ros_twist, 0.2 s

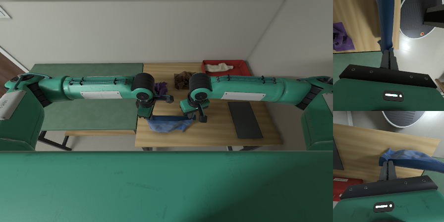R 415 -116 262, 0 -1 -100, -31 95 -1, 3. L 412 78 264, 0 1 -100, -97 22 1, 3. Base. Head 0 60. Camera 122 0 814, 50 0 -87, 0 -100 0

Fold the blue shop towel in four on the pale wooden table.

right_twist: {linear: {x: 0.070, y: 0.000, z: -0.051}, angular: {x: 0.01, y: -0.03, z: -0.08}}
right_gripper: {position: 0.005}
left_twist: {linear: {x: 0.069, y: 0.003, z: -0.051}, angular: {x: -0.01, y: 0.01, z: -0.14}}
left_gripper: {position: 0.004}
cmd_vel: {linear: {x: 0.000, y: 0.000}, angular: {z: 0.00}}
head: {pan: 0.00, tilt: 0.00}
